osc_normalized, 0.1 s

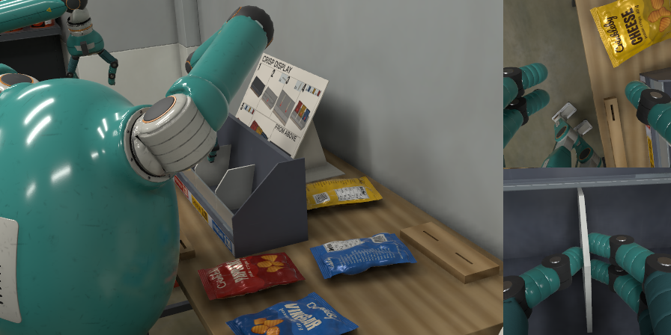R 457 106 82, 6 6 -100, 48 88 8, 0, tips 0 -9 145, 12 6 146, -12 6 146. L 378 410 255, 24 14 -96, 73 -68 8, 60, tips 0 39 145, 12 -38 147, -12 -38 147. Base. Camera -705 -1018 672, 71 60 -36, 63 -78 -7

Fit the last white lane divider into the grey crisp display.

[0.000, 0.000, 0.000, 0.000, 0.000, 0.000, 1.00, 0.000, -0.091, 0.047, 0.000, 0.072, 0.032, 0.000, 0.080, 0.043, 0.000, 0.000, 0.000, 0.000, 0.000, 0.000, 0.05, 0.000, 0.000, 0.000, 0.000, 0.000, 0.000, 0.000, 0.000, 0.000, 0.000, 0.000, 0.000]
